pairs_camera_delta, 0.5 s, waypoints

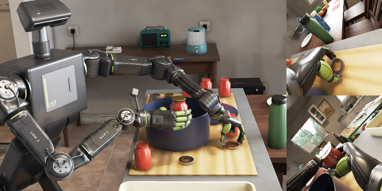R 146 57 1674, 70 -18 69, 71 19 -68, 50, tips 15 13 124, 20 78 125, 4 79 125, -13 81 121, -27 83 109. L 369 193 1834, 5 94 33, -91 17 -37, 66, tips 15 -6 125, 24 -87 125, 6 -87 125, -10 -40 66, -22 -39 59. Base. Camera 1634, -5 -94 -33

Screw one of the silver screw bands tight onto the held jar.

R: position x=+0 y=-1 z=+0 rotation rx=-0.1 ry=+0.0 rz=+0.1 grip=-15 thumb thumb_x=+3 thumb_y=+35 thumb_z=-8 index index_x=+0 index_y=-19 index_z=-3 middle middle_x=+0 middle_y=-12 middle_z=-3 ring ring_x=+1 ring_y=-7 ring_z=-1 little little_x=+0 little_y=-3 little_z=+0 | L: position x=+0 y=+8 z=+3 rotation rx=+0.0 ry=+0.0 rz=-0.1 thumb thumb_x=+0 thumb_y=+0 thumb_z=+0 index index_x=+0 index_y=+1 index_z=+0 middle middle_x=+0 middle_y=+0 middle_z=+0 ring ring_x=+0 ring_y=+0 ring_z=-1 little little_x=+0 little_y=+0 little_z=+0
